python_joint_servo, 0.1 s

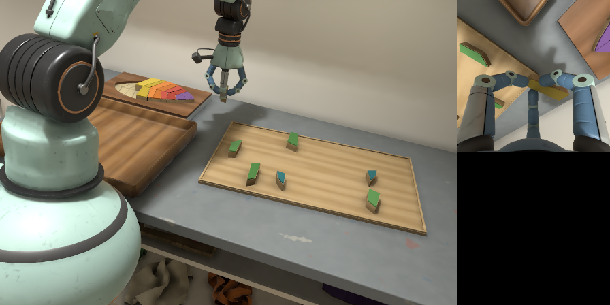R joints 9 37 88 1 47 -25, 537 -92 107, 0 0 -100, 97 26 0, 19, tips 0 -18 133, 17 8 132, -15 7 133. Torso joints 278. Base. Camera -535 -459 600, 82 26 -51, 35 -93 10
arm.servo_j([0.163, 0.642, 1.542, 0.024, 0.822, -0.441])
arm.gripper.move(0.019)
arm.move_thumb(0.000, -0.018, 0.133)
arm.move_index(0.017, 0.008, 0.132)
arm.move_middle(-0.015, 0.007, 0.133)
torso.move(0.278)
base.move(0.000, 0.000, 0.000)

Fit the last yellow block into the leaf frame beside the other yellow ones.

arm.servo_j([0.058, 0.633, 1.557, 0.011, 0.822, -0.344])
arm.gripper.move(0.004)
arm.move_thumb(0.000, -0.017, 0.132)
arm.move_index(0.009, 0.008, 0.128)
arm.move_middle(-0.007, 0.007, 0.128)
